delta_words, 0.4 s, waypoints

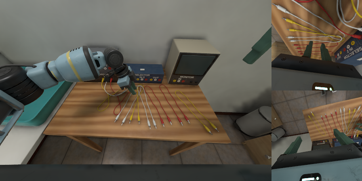R 334 110 199, 0 100 0, -100 0 0, 110. L -10 378 333, 40 92 -4, 10 0 99, 28. Base. Head 0 49. Camera 481, 0 75 66, 100 0 0

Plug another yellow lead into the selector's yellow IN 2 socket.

R right 0 L right 15 down 7 near 60 cw 43 B500500500
